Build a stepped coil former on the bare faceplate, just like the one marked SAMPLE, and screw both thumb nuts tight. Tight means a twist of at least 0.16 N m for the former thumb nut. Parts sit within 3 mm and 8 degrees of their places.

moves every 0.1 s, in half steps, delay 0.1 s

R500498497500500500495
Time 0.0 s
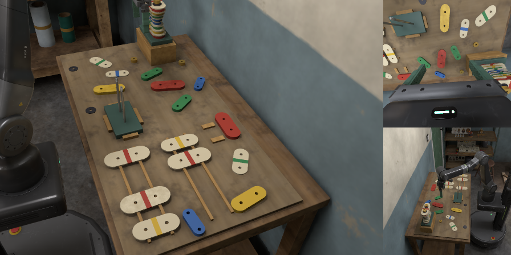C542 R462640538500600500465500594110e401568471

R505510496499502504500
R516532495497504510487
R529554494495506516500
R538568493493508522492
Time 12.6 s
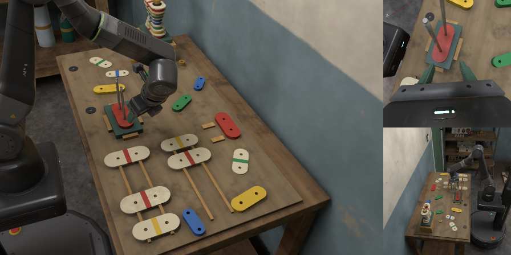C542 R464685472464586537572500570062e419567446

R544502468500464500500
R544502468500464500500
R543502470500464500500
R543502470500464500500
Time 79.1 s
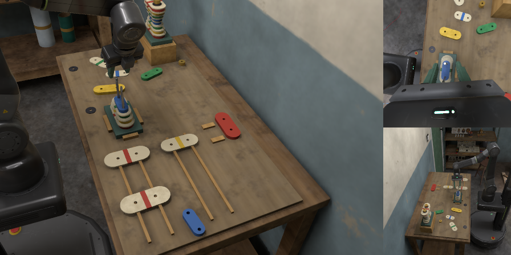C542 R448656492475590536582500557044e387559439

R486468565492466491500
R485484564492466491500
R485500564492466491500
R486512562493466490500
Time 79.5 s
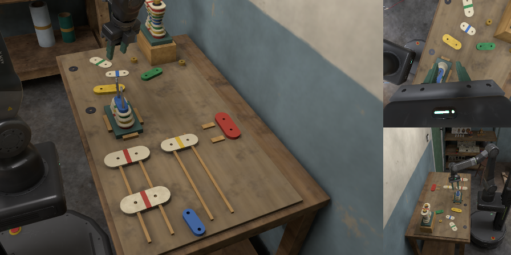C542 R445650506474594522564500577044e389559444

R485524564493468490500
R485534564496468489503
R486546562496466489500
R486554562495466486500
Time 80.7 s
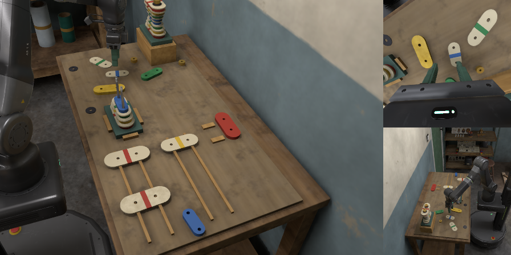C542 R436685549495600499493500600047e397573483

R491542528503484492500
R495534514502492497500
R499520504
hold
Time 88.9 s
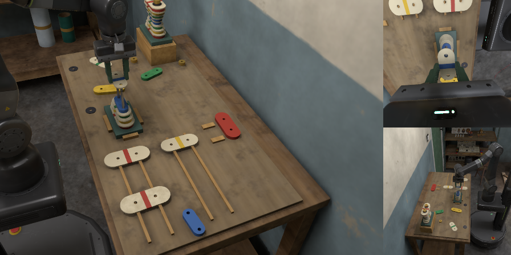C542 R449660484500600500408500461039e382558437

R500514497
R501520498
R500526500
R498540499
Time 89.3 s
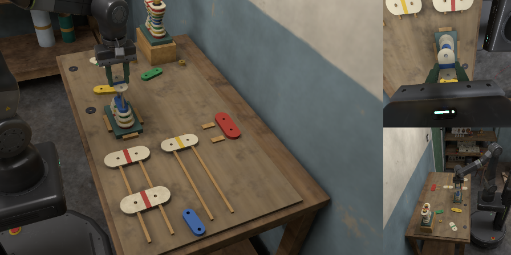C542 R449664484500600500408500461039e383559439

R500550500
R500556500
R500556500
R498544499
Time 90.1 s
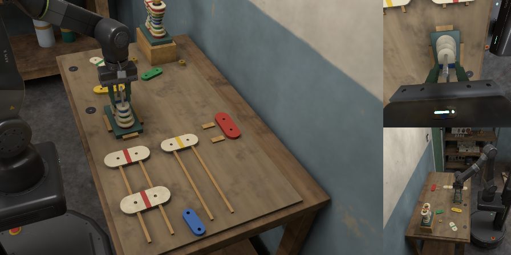C542 R449681484500600500408500461039e391560447

hold
R498500499
hold
hold
R500500500
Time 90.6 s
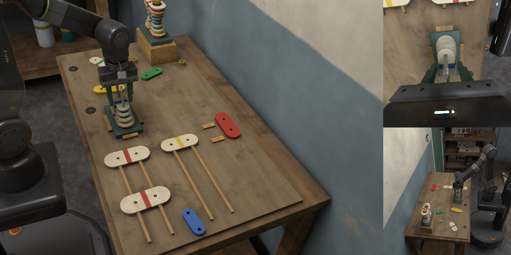C542 R449681484500600500408500461052e392560448

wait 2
R502474494
R508450483
R524458455
R540480427500498500500
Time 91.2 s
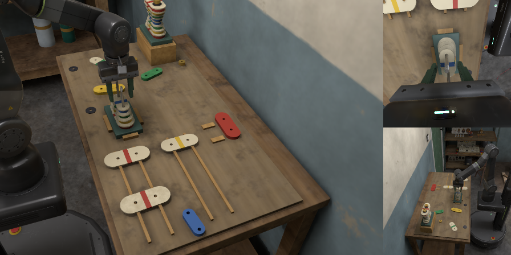C542 R451675482500600500408500461052e389559444

R550500413500496500500
R553510410
R551514408498496499500
R551516408
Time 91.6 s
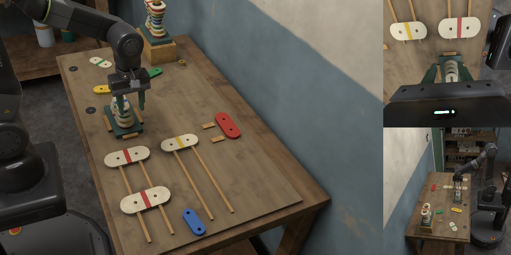C542 R462675463499600501409500459052e391559441

R551516408498496499500
R551516408
R551516408498498499500
R550516410498496499497
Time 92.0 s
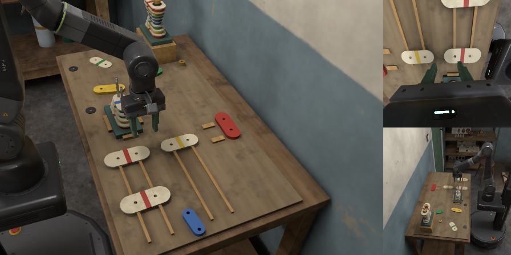C542 R473679443500600501410500457052e400561440

R551516411498496499500
R551516408
R551516408498496499500
R551516408
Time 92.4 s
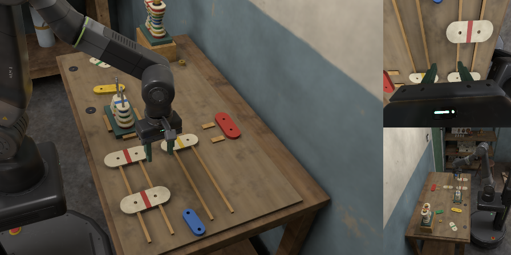C542 R484682423500600501411500455048e412564436

R551516408498496499500
R550516410
R550514410498498499500
R547514413498496499500
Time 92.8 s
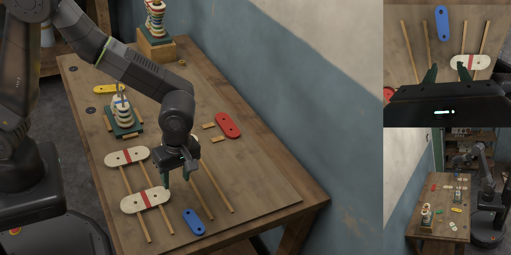C542 R496686403500600501412500452049e425569428

R543514422
R536512435
R525518456498498499500
R512522477
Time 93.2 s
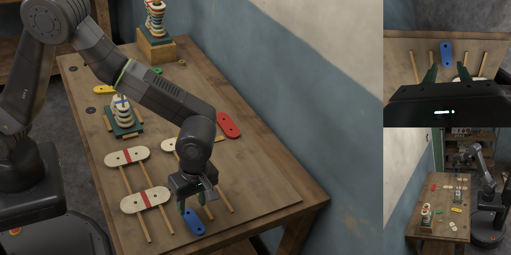C542 R505689387500600500413500451049e436576420

R503514492
hold
hold
hold
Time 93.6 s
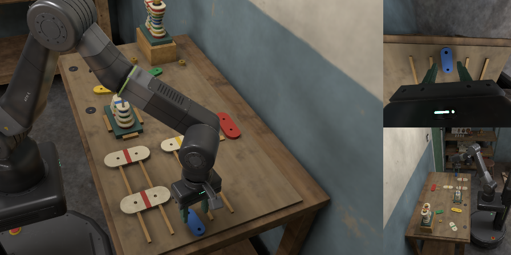C542 R506692385500600500413500450049e439579418

hold
hold
hold
R496498502
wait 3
R498514503
R498532503
R498536503
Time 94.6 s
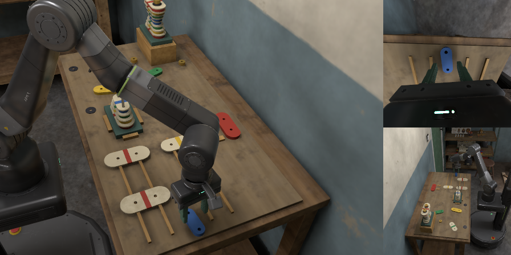C542 R506693385500600500413500450049e439579418

R497528500500500500500
R497518500
R497510500
hold
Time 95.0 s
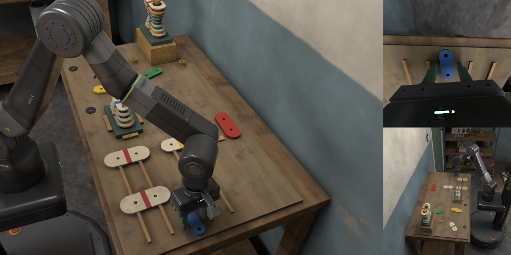C542 R506700385500600500413500450049e443582417

hold
R499498502500500500469
hold
hold
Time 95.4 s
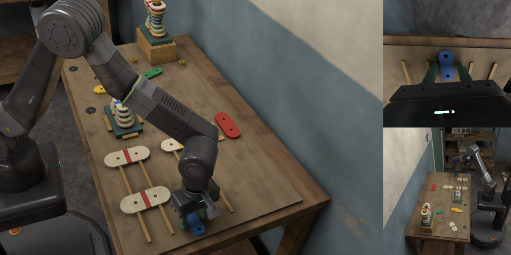C542 R506700385500600500413500450049e443582417

hold
hold
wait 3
R492472507
R488446516
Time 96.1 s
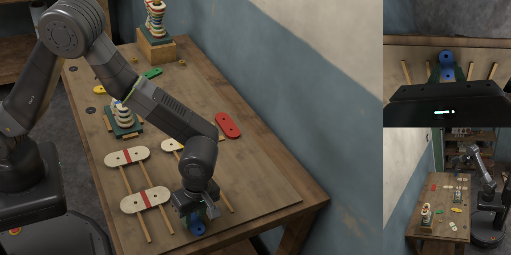C542 R506700385500600500413500450031e443582417

R473438542500502500500
R460446570
R452452584500502500500
R450456587500504500500
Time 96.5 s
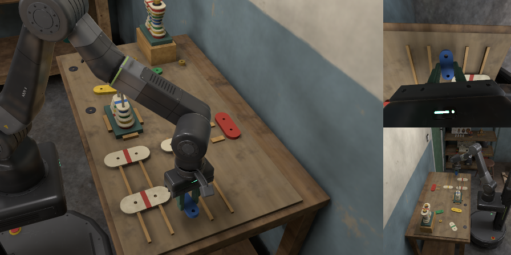C542 R501689394500600500413500451031e433574423

R450458587
R450460587502502501500
R448460586502502501500
R448458586502504501500
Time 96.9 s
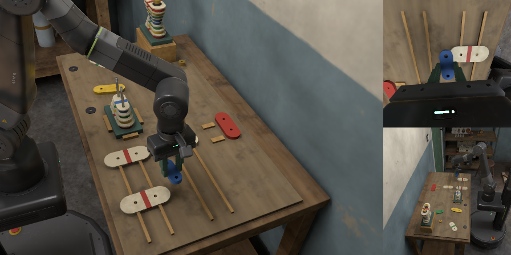C542 R490680413500600500412500453031e418566432

R450458587
R450460587500502500500
R450460587500504500500
R450458587
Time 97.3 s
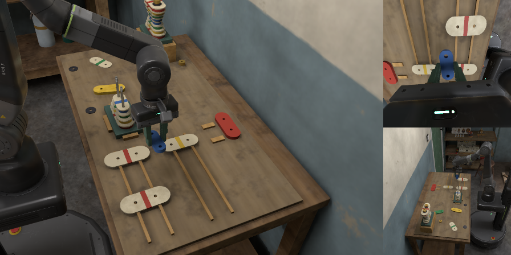C542 R479671432500600499411500455031e402561437

R450458587502502501500
R450458587502502501500
R451460588502504501500
R451460588
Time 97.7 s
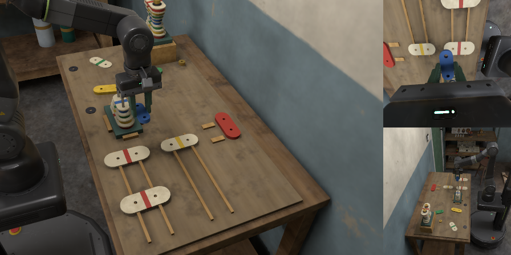C542 R468662451500600499410500457031e388559437

R450458587502502501500
R451460586502504501500
R453466587
R456478582502502501500
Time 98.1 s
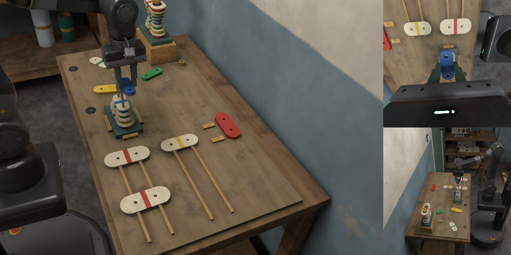C542 R458654468501600499409500459031e379558434

R466508562502502501500
R480536540
R491542518
R498532506
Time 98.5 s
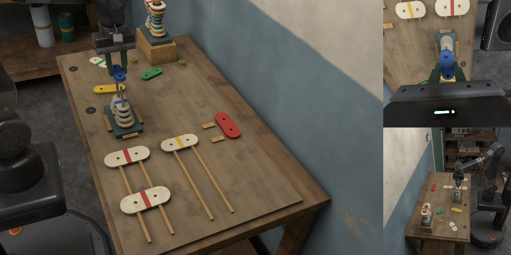C542 R449654484500600500408500461031e380558435

R500514500
R498504499
hold
hold
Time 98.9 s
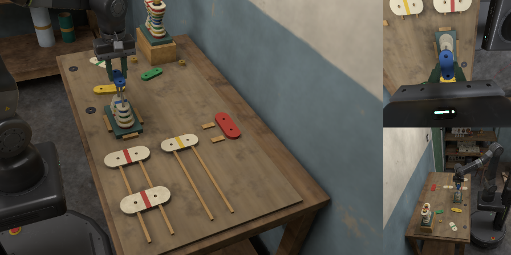C542 R449659484500600500408500461031e381558437

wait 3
R502500497
hold
hold
R500500500
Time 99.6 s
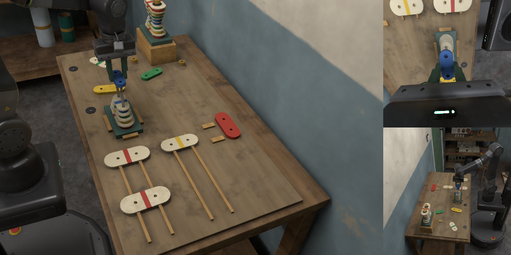C542 R449659484500600500408500461031e381558437

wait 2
R500502500
R500504500
R498508499
R498514499
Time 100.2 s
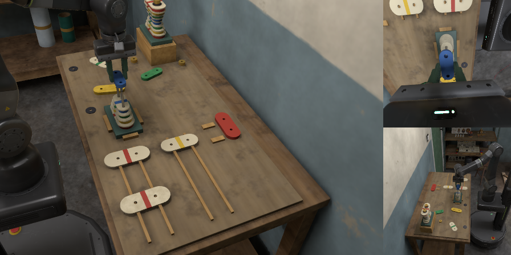C542 R449660484500600500408500461031e382558437

R500520500
R500526500
R498536499
R500546497
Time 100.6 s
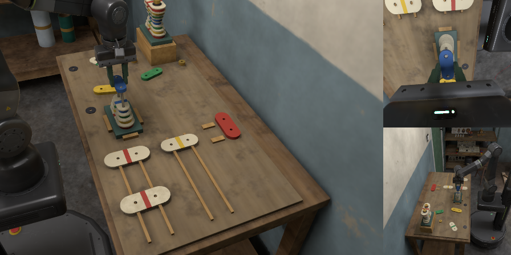C542 R449664484500600500408500461031e383559439

R501554498
R500554500
R500542500
R500526500
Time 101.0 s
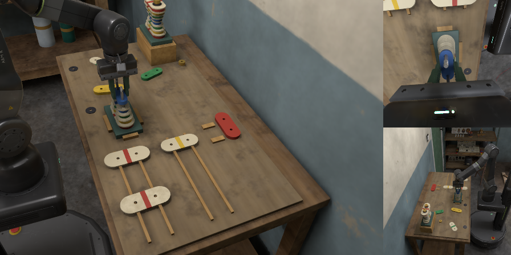C542 R449676484500600500408500461031e388559444

R498516499
R498508499500500500513
hold
hold
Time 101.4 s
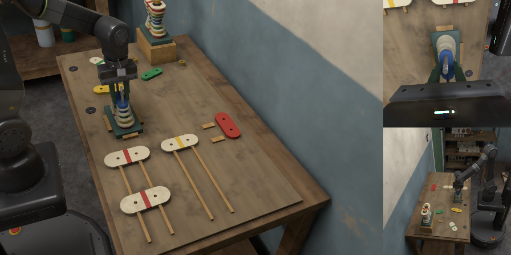C542 R449679484500600500408500461031e390560447

hold
hold
hold
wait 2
R497476508
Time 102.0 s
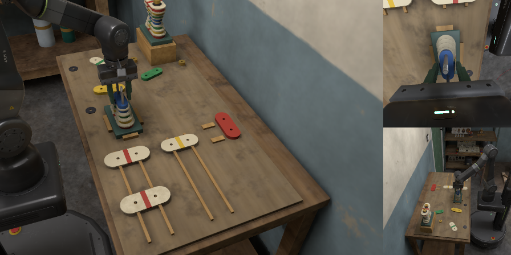C542 R449680484500600500408500461044e391560447

R490456523500496500500
R479470554500490500500
R468498586500484500503
R463514600500482500500
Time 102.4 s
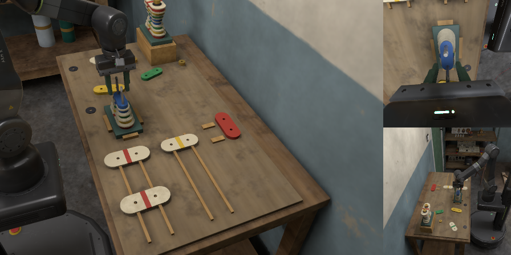C542 R447674490500600500410500457044e388560446

R463520600500482500504
R461522598502480501500
R461522598502480501505
R463520600502482501500
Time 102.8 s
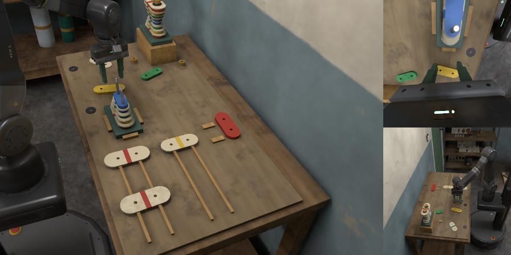C542 R438678512500600499417500445048e391562458

R463520600502482501500
R463522600502482501500
R463522600502482501500
R463522600503482500503
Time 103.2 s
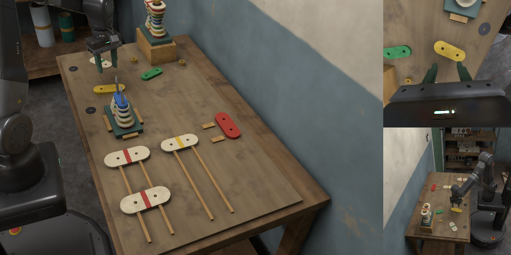C542 R430682535500600499425499434049e391567473

R461520598503482500500
R461520598502480501500
R464520595502482501500
R467518588500484500500
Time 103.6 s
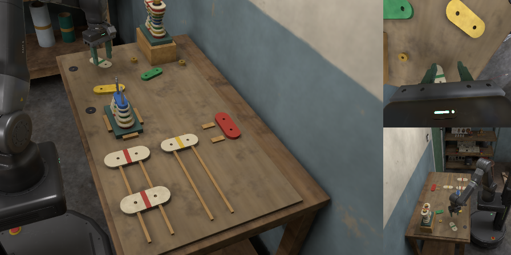C542 R421687557500600499435499424052e390574489

R472516574500486500500
R480522550503490500500
R491526526
R496516509502498501500
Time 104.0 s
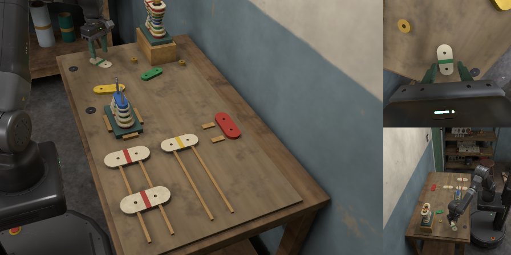C542 R415692573500600499443499418052e388582500

hold
hold
hold
hold
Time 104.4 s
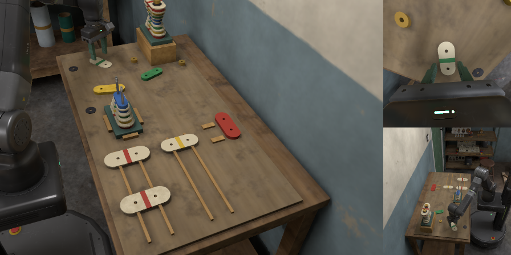C542 R415694574500600500444500417052e388584502

hold
hold
R500496497
hold
R500498497
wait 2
R501512496
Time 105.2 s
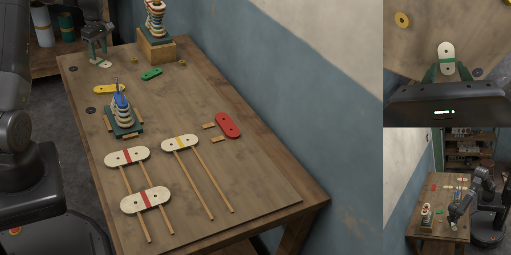C542 R415694574500600500444500417052e388584502

R502524497
R502526497
R501522496
R500518497
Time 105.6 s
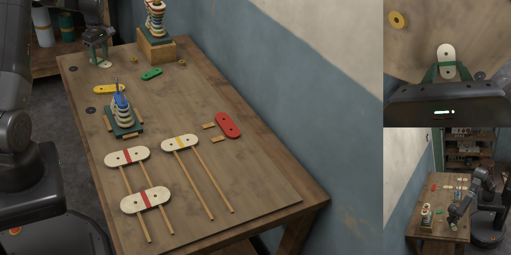C542 R415698574500600500444500417052e388585504

R498512499
R498506499
R500504497
hold
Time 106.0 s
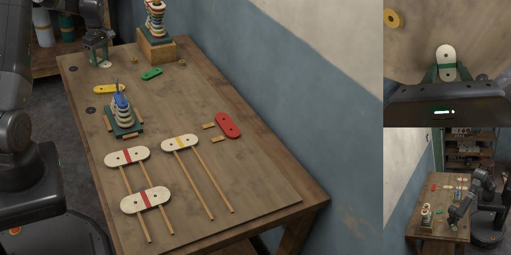C542 R415701574500600500444500417052e388586505

hold
R500498500500500500480
hold
R500498497
hold
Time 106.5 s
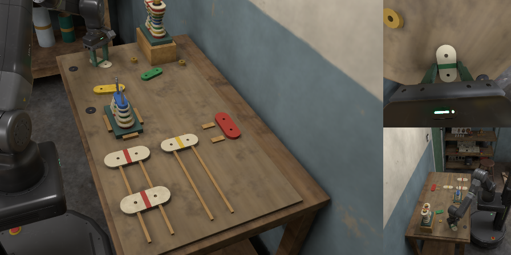C542 R415701574500600500444499417052e388587505

hold
hold
hold
hold
R502472494
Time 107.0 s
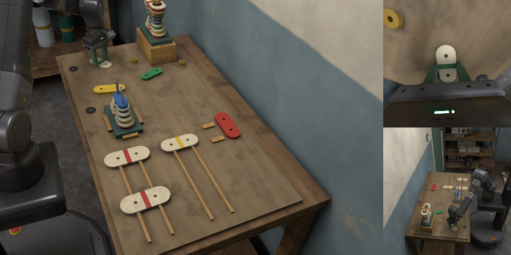C542 R415701574500600500444499417045e388587505

R504446485501502498500
R513434460501508498500
R522440434500512500500
R529446417499514502500
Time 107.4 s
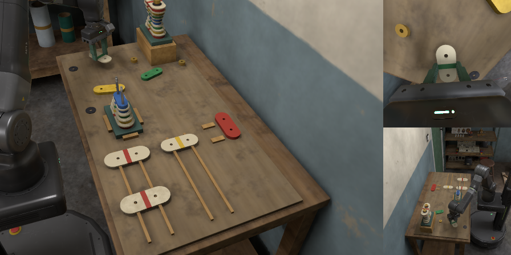C542 R416692570500600500442500419045e388581498

R531450411499516502500
R533452410498516499500
R533454410498516499500
R531454411500516500500
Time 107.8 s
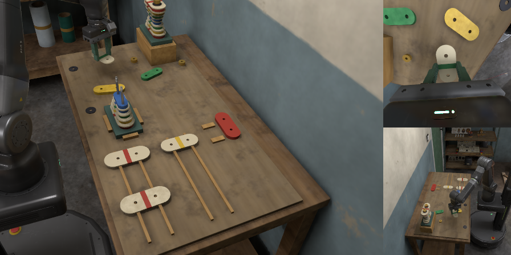C542 R424680549500600500432500427045e390571482

R531454411500516500500
R533454410498516499500
R533454410498516499500
R533454412500516500500
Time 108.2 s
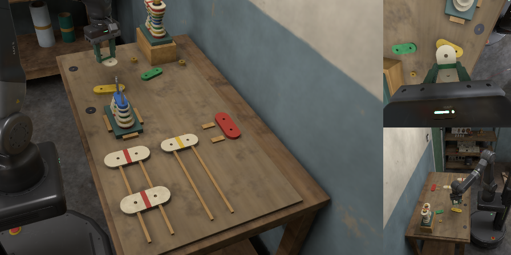C542 R431671532500600500424500435045e389564465

R533454410499516502500
R533454410497516500500
R531454411498516499500
R533454412498518499500
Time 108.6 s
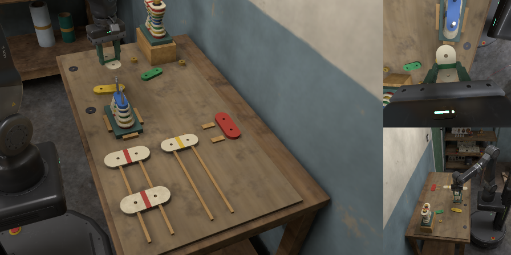C542 R438661512500600500417500445045e386560449

R534454411498518499500
R533464412498516499500
R531480416500514500500
R523512440499510502500
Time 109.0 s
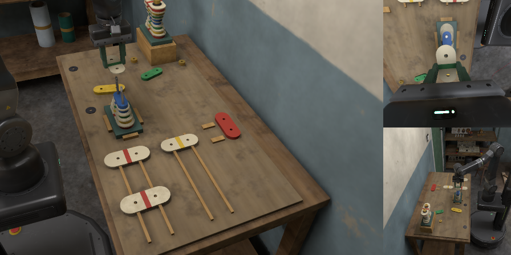C542 R446652491500600501410500457045e381558437

R514538465497506500500
R508542486
R502530494
R500514497
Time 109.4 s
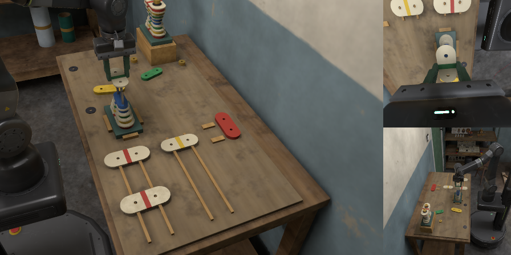C542 R449658484500600500408499461045e381558437

R500504500
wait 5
R500500500
hold
R500500500
hold
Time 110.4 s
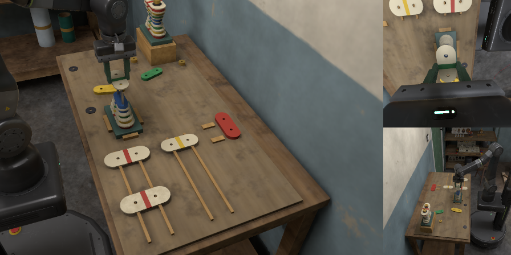C542 R449660484500600500408500461045e382558437

R500500500
hold
R500502500
R500504500
R498508499
R498512499
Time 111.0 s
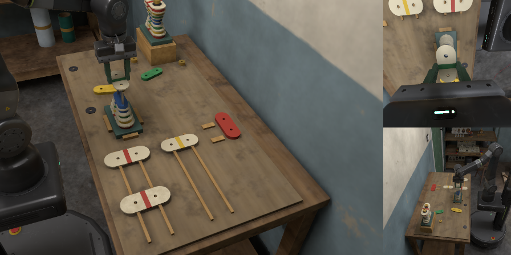C542 R449661484500600500408500461045e382559438

R500518500
R500522500
R498530499
R498538499
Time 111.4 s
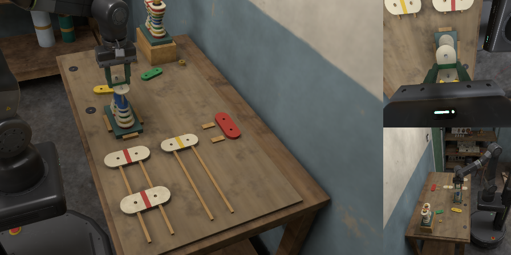C542 R449665484500600500408500461045e384559439

R500544500
R500544500
R498536499
R498524499
